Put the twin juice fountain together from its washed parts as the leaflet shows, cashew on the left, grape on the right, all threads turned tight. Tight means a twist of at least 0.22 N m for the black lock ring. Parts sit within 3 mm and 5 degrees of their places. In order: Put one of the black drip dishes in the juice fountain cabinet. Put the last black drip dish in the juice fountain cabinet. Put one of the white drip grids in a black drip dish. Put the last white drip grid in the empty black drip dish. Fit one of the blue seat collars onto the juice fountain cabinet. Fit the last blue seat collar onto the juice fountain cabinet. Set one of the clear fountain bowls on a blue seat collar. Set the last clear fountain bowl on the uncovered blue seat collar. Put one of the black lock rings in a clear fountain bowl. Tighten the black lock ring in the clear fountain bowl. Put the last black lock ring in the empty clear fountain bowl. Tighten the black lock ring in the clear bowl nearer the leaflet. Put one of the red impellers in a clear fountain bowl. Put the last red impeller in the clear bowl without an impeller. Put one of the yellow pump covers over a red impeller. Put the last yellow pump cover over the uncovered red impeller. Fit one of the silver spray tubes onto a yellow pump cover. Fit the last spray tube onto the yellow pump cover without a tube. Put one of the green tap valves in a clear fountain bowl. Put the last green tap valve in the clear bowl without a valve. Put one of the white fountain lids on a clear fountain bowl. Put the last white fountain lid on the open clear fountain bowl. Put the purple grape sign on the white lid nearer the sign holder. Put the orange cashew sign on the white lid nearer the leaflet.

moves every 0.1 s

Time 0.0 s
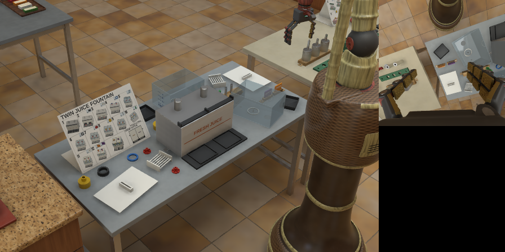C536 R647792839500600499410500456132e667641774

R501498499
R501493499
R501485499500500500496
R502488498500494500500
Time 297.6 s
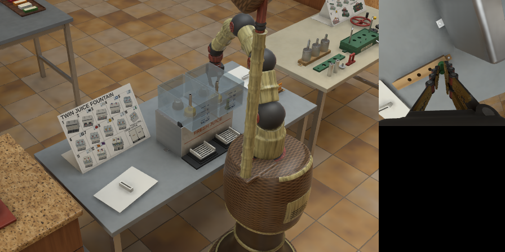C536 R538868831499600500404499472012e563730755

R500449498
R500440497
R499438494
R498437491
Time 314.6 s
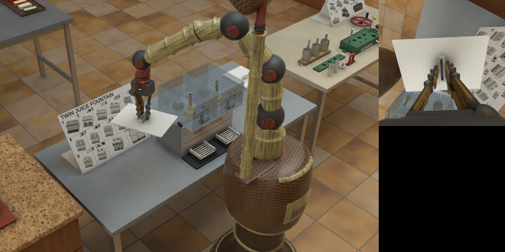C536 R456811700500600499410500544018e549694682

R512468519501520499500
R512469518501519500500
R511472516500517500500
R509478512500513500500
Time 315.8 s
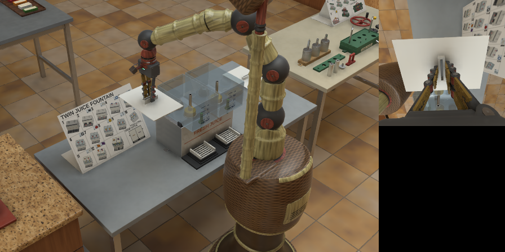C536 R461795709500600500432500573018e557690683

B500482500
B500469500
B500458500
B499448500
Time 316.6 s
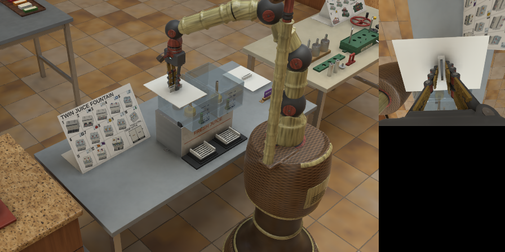C536 R490795735500600500432500573018e586690709

B499442500
B499450500
B500459500
B500471500
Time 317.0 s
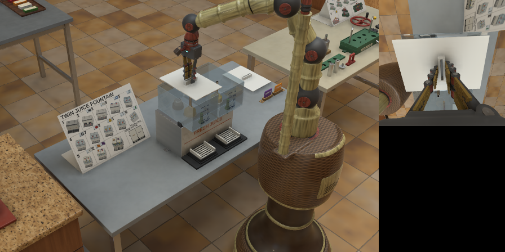C536 R507795750500600500432500573018e602690723

B500484500
hold
hold
hold
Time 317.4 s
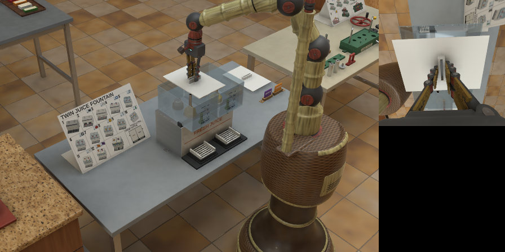C536 R510795752500600500432500573018e605690726

hold
hold
hold
hold
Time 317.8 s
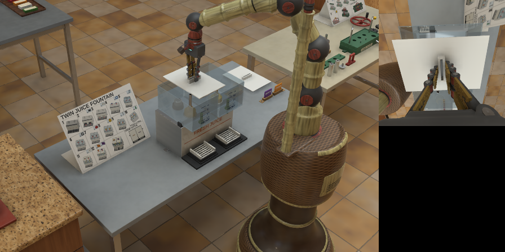C536 R510795752500600500432500573018e606690726

hold
R502491499
R502486498500501500500
R502493498
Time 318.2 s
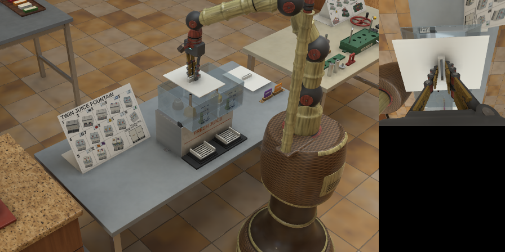C536 R510792752500600500432500574018e606689725

R502506499
R501508500
hold
hold
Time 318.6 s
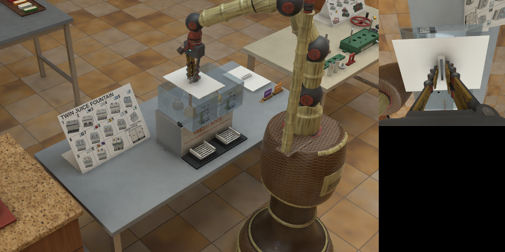C536 R509795752500600500432500574018e605690726

R503497500
hold
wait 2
R502498500
hold
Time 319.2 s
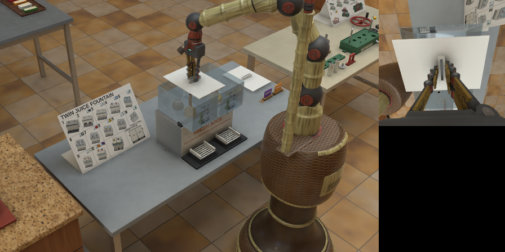C536 R510795752500600500432500574018e606690725

hold
hold
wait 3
R497499496501500499500
R492500491501500498500
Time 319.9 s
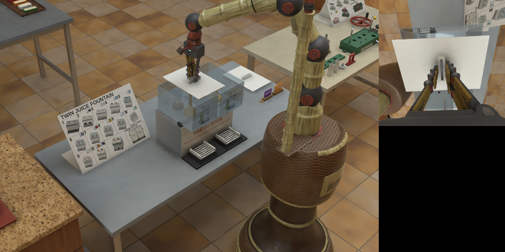C536 R509795751501600501433501574018e605690725

R487502487501500498500
R486503486501500498500
R491504490501500498500
R496504494
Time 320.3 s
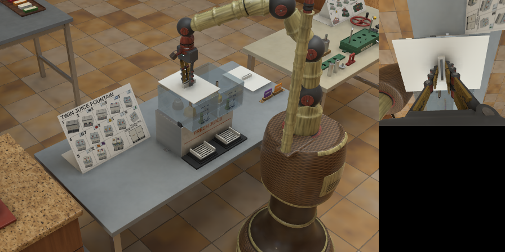C536 R503797746505600502433502574018e598692725

R499501497
hold
R502498500
hold
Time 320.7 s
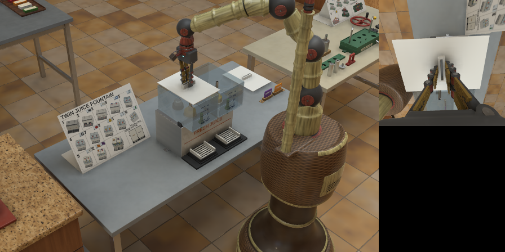C536 R503798745505600502433502574018e597693725

hold
hold
R502498500
R502500500
R502502500
